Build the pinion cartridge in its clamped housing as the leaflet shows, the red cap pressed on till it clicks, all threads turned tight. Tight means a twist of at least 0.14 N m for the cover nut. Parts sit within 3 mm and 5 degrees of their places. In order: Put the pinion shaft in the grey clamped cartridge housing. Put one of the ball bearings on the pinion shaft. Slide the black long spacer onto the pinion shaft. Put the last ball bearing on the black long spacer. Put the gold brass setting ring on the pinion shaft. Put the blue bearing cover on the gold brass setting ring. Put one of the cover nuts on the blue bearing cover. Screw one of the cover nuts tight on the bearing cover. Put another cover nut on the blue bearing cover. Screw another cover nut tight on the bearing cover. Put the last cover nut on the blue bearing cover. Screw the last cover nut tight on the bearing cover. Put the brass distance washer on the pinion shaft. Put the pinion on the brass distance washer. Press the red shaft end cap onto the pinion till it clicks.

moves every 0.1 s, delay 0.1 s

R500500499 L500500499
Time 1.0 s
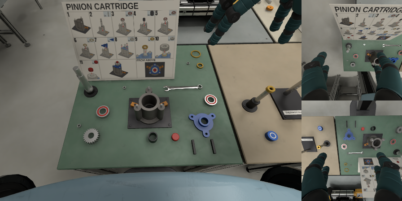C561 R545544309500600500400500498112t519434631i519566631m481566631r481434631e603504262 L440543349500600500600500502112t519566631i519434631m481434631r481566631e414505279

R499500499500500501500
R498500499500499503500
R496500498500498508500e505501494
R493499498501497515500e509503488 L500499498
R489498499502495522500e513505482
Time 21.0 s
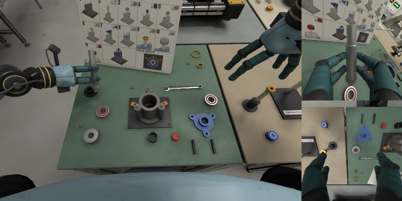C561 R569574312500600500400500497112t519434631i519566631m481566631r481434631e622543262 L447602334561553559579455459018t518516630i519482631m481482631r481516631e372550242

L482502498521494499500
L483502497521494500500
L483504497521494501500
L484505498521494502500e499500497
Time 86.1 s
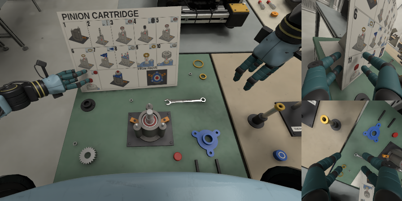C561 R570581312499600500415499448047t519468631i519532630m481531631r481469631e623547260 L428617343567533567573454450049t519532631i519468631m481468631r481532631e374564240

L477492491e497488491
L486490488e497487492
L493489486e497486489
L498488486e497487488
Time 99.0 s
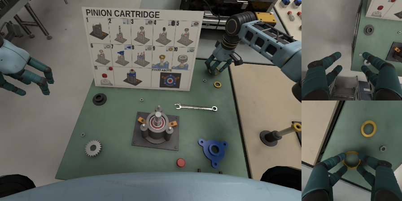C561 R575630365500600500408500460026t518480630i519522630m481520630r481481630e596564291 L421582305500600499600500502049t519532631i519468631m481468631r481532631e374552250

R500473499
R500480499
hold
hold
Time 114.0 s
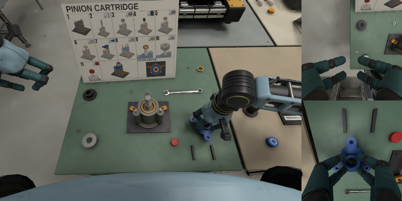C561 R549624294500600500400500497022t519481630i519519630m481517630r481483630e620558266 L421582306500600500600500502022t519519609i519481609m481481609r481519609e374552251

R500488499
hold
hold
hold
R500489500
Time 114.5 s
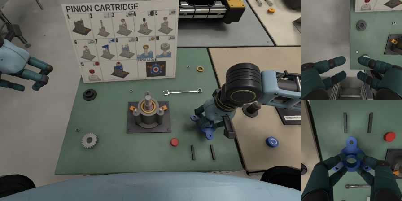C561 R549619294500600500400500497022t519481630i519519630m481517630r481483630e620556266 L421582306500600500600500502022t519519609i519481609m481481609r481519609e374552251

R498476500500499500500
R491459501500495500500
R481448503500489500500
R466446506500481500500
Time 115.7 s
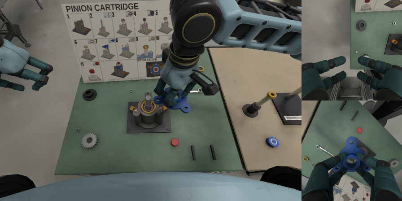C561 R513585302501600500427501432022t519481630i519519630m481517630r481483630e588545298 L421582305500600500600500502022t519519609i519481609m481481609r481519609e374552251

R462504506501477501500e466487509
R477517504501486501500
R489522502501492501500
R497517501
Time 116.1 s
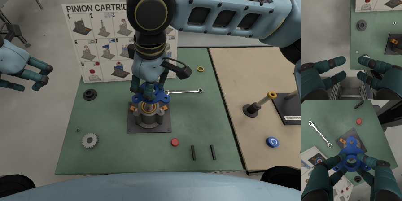C561 R499584304501600500449500414022t519481630i519519630m481517630r481483630e574541303 L421582305500600500600500502022t519519609i519481609m481481609r481519609e374552251

R500510500
hold
hold
hold
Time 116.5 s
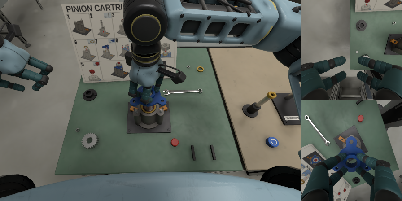C561 R497589305501600500452501412022t519481630i519519630m481517630r481483630e573543303 L421582305500600500600500502022t519519609i519481609m481481609r481519609e374552250

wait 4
R502499498
hold
hold
hold
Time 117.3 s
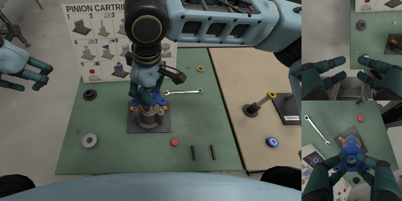C561 R498589305500600501452501412022t519481630i519519630m481517630r481483630e573543303 L421582305500600500600500502022t519519609i519481609m481481609r481519609e374552251

R501508500
R501517500500501500500
R501527500
R501530499
R501526499
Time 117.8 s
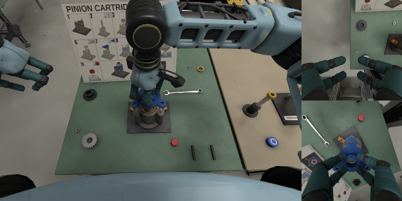C561 R498594305501600500451501413022t519481630i519519630m481517630r481483630e574545303 L421582305500600500600500502022t519519609i519481609m481481609r481519609e374552251

R501520499
R501515499t499507498i501487496m501487495r501513495
R501513499
R501513499
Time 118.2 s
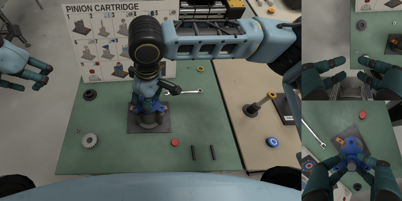C561 R498602305501600500451501413022t519481630i519519630m481517630r481483630e574549303 L421582305500600500600500502022t519519609i519481609m481481609r481519609e374552251

R501513499
R501509499
hold
hold
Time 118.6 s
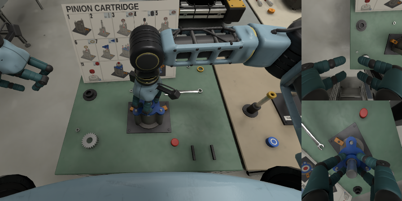C561 R498606305501600500451500413022t519481630i519519630m481517630r481483630e574551303 L421582305500600500600500502022t519519609i519481609m481481609r481519609e374552251

hold
R501500499t500506499i501490497m501491497r501510497
Rt500502500i500497499m500497499r500503499
Rt500499500i500501500m500501500r500499500
Rt500497500i500503500m500503500r500497500
Rt500497500i500503500m500503500r500497500
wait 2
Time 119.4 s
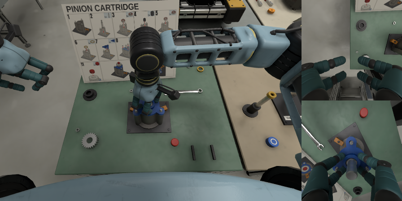C561 R498606305500600500451501413027t519478631i519521630m481519630r481480630e574551303 L421582305500600500600500502022t519519609i519481609m481481609r481519609e374552251

Ri500501500
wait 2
R501487499
R502473499500500501500e501485500 L502498499e500501502
R505460499i500501500m500503500r500498500
R511456499t500499500r500497500 L502498499
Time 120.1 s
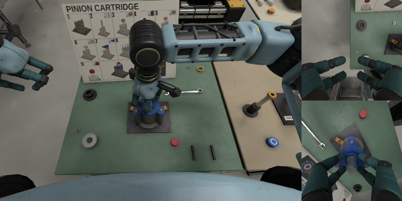C561 R498601305500600501451500413030t519477631i519523630m481521630r481479631e574550303 L421581305500600500600500502022t519519609i519481609m481481609r481519609e374552251

R529463501i500502501m500504501 L503497499
R548474504 L503497500
R568484506 L505495501
R579489507t500499500r500499500 L508496502500499501500
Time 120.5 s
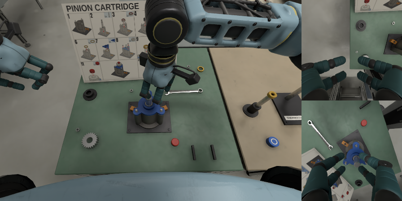C561 R508590306499600501451500413032t519476631i519525631m481524631r481476631e582544301 L421581306500600500600500502022t519519609i519481609m481481609r481519609e375552251

R585490507e568501456 L518506506
R586490507e565498448 L529520511500497501500
R586490506 L542534518500496500500
R586490506 L551544522501495500500e522522542
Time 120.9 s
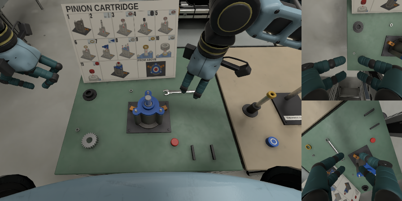C561 R534586309498600501451500413034t519475631i519525631m481525631r481475631e604545288 L427584308500600499600501504022t519519609i519481609m481481609r481519609e376554257

R585490506 L556549524501495500500e528525544
R581490506 L558551524501496500500e532525543
R567492504 L558551524501495500500
R550494503 L558551524501495499500
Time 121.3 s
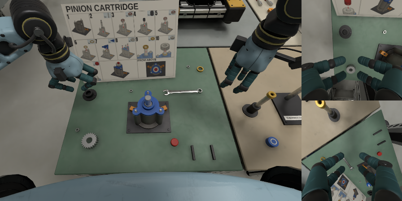C561 R561583311498600501451500413034t519475631i519525631m481525631r481475631e619545267 L445600317499600499600501510022t519519609i519481609m481481609r481519609e384562271

R530497501 L558552525502495499500
L557552525502495499500
L556551524502496500500
L553547522502496500500
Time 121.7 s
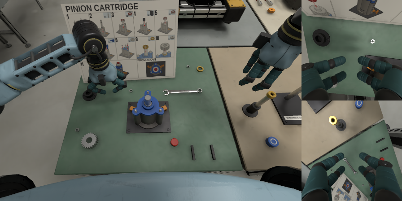C561 R571582312499600500451500413034t519475631i519525631m481525631r481475631e623546258 L464617325499600498599501516022t519519609i519481609m481481609r481519609e398571283

R500499499 L544539518502496499500
L532528513502497499500
L518517507
hold
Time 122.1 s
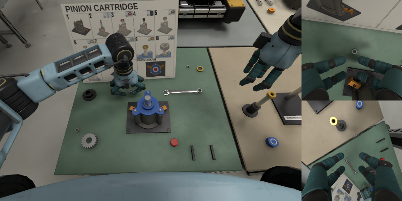C561 R571582312499600500451500413034t519475631i519525631m481525631r481475631e623546258 L478629331499600499598501520022t519519609i519481609m481481609r481519609e413577290

hold
hold
hold
hold
hold
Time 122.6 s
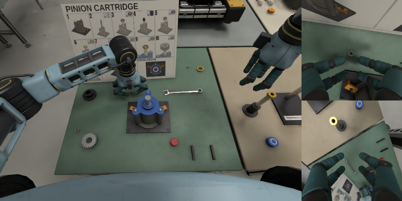C561 R571582312499600500451500413034t519475631i519525631m481525631r481475631e623546258 L479630332500600500598500520022t519519609i519481609m481481609r481519609e415578290

hold
hold
R497499499
hold
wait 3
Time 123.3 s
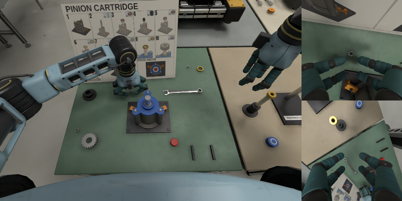C561 R571582312499600500451500413034t519475631i519525631m481525631r481475631e623545259 L479630332500600500598500520022t519519609i519481609m481481609r481519609e415578290

L498507499
L498514498500499500500
L497519498
L498517498
L499512499
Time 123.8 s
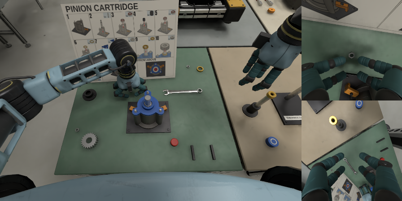C561 R571582312499600500451500413034t519475631i519525631m481525631r481475631e623546259 L479634331500600500598500520022t519519609i519481609m481481609r481519609e415579289

hold
hold
L499500499
hold
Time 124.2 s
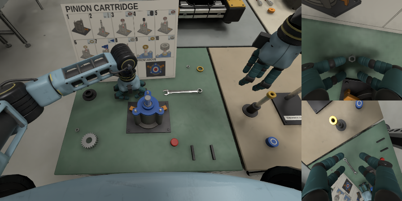C561 R571582312499600500451500413034t519475631i519525631m481525631r481475631e623545259 L478637331500600500598500521022t519519609i519481609m481481609r481519609e415580289

hold
Lt500495500i500505500m500505500r500495500
hold
Lt500495500i500505500m500505500r500495500
Lt500495500i500505500m500505500r500495500
Lt500495500i500505500m500505500r500495500
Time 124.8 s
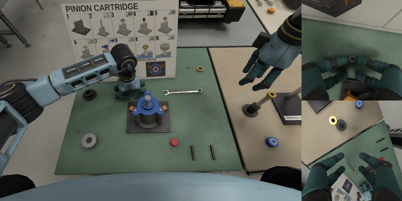C561 R571582312499600500451500413034t519475631i519525631m481525631r481475631e623545259 L478637331500600500598500521013t519514609i519485609m481485609r481515609e415580289

Lt500495500i500505500m500505500r500495500
Lt500500499i500499500m500505500r500495500
Lt500501499m500505500r500495500
Lm500505500r500495500
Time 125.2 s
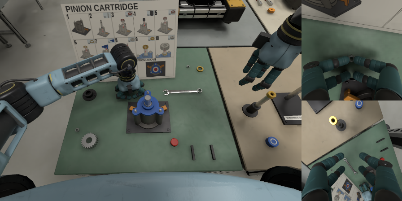C561 R571582312499600500451500413034t519475631i519525631m481525631r481475631e623546259 L478637331500600500598500521007t519511610i519488610m481491609r481510609e415580289

Lt500498499i500503499m500501499r500499499
Lt500496498i500506497m500502497r500498497
hold
hold
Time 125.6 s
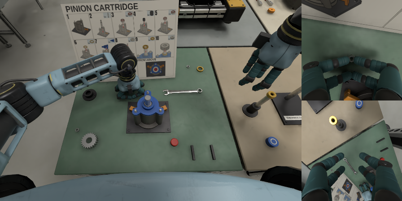C561 R571582312499600500451500413034t519475631i519525631m481525631r481475631e623546259 L478637331500600500598500521006t519510608i519489608m481493608r481507608e415580289

Li500503499m500502498
L499498499t500498500m500503498r500497498
L499493499i500504499
L499485499t500497499i500504498m500504498r500496498
L500477499t500496498i500506497m500505497r500495497
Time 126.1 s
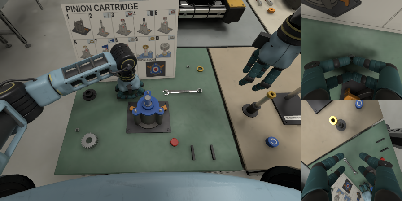C561 R571582312499600500451500413034t519475631i519525631m481525631r481475631e623545259 L478636331500600500598500521003t519509608i519490608m481494608r481506607e415580289

L500473499t500496497i500506496
L500474499m500506497r500495497
L499480499t500496497
Li500507495
